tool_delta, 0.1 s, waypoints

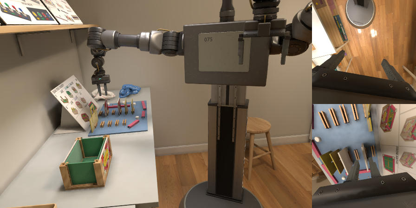R -380 413 1402, 0 100 0, -100 0 -5, 28. L 323 137 708, 0 100 0, 91 0 -41, 110. Base. Camera 576, -3 34 94, 100 8 0

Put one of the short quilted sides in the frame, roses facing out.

R479499518500500501500 L499501500 B500500500
